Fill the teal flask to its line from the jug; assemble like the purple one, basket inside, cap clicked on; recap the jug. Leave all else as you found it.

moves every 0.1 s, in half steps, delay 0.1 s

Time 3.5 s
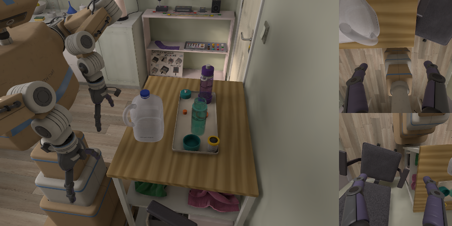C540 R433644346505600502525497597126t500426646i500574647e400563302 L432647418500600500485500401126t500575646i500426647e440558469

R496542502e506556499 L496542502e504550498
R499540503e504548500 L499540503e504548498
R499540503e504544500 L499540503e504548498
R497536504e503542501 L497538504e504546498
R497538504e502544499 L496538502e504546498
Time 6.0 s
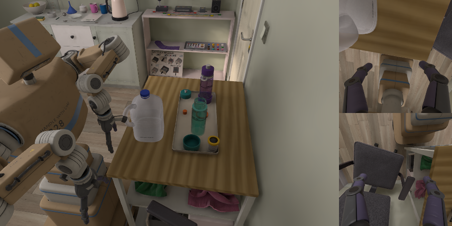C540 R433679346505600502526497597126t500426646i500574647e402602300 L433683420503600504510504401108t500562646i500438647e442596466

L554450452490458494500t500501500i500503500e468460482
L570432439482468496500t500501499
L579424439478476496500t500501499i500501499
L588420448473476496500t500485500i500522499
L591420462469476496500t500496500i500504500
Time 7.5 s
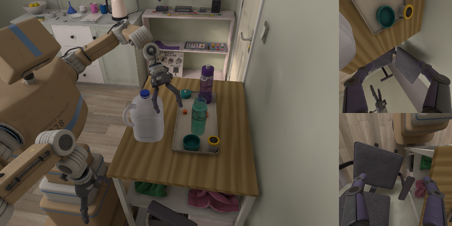C540 R433679346505600502525497597126t500426646i500574647e402602300 L498643429529576442580447471101t500559646i500441647e444595511

L556514613482488496500
L554524614485488497500
L553536608483482502500
L552546597480474513500
L551552568472460528500
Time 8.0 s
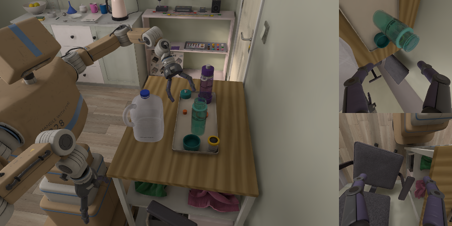C540 R433679346505600502525497597126t500426646i500574647e402602300 L514650459538565434582444492101t500559646i500441647e439608532

L545554535463450542500
L539550505459446551500
L529542487459448551500
L520528478466456542500
L511518481475468531500
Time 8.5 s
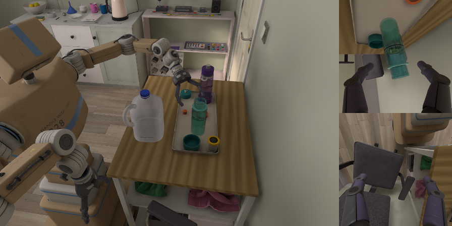C540 R433679346505600502526497597126t500426646i500574647e402602300 L525663464543559431589486544101t500559646i500441647e441620533

L503506489488484515500
L500500496496496505500
hold
hold
hold
L496496500500500500500
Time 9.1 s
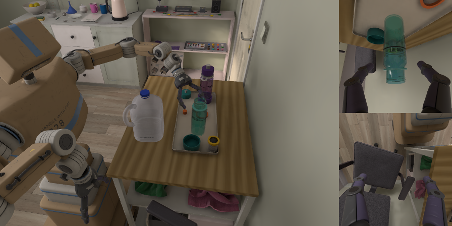C540 R433679346505600502526497597126t500426646i500574647e402602300 L527665462544557431584500554101t500559646i500441647e443624531

L503502492t500494500i500505500
L512510476
L517518464i500505500
L517518464i500506501
L514518470t500487500i500521500
L512516476t500499500i500507500
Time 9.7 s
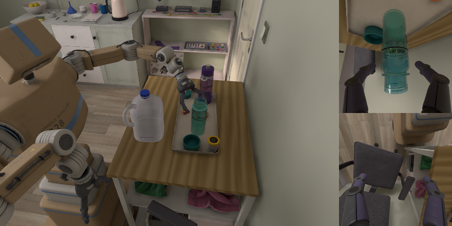C540 R433679346505600502526497597126t500426646i500574647e402602300 L531668456544558431584500553090t500553646i500446647e446625524

L509512482t500489500i500519498
L503506492t500506500i500502500
Lt500489499i500522496
Lt500476497i500538489
Lt500465493i500549481
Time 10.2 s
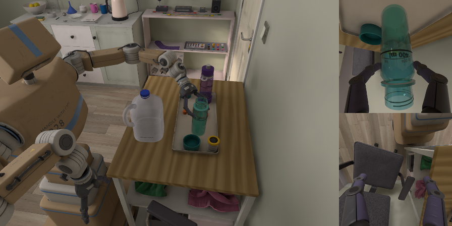C540 R433679346505600502525497597126t500426646i500574647e402602300 L533671452544557431584500554070t500548646i500461646e448627519

Li500546481
Lt500461490i500550478
hold
Li500551478
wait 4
L496494500
L494494501
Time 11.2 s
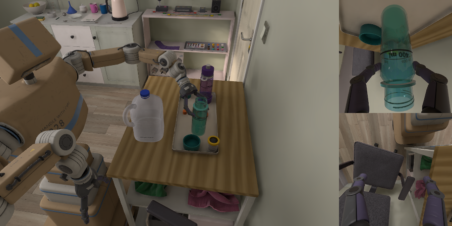C540 R433679346505600502526497597126t500426646i500574647e402602300 L533672452544557431584500554066t500545646i500463646e448627519

hold
hold
hold
L497486499
L497476499
L496470500
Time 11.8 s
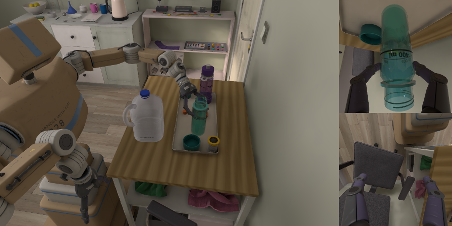C540 R433679346505600502526497597126t500426646i500574647e402602300 L533671452544557431584500554066t500545646i500463646e448626520

L495464498
L496446497500498500500
L493430495
L488408486500494500500
L482396473500490500500
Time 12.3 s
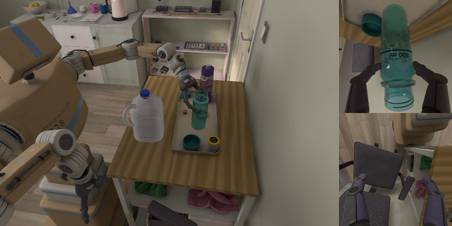C540 R433679346505600502526497597126t500426646i500574647e402602300 L532659451544558431584500554066t500545646i500463646e448620520

L469404457500486500500e495452491
L456418441500480500500e496458488
L441444429500476500500e499470485
L429466419500474500500
L427494416500474500500
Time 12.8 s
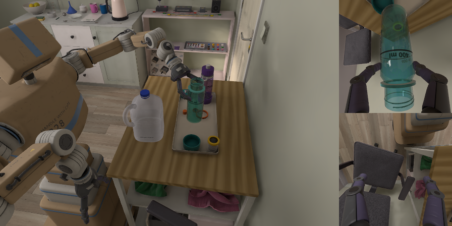C540 R433679346505600502526497597126t500426646i500574647e402602300 L524637439555558439574500567066t500545646i500463646e447609519

L428518413500472500500
L434540415500472500500
L442554417500472500500
L450564420500472500500
L454572420500474500500
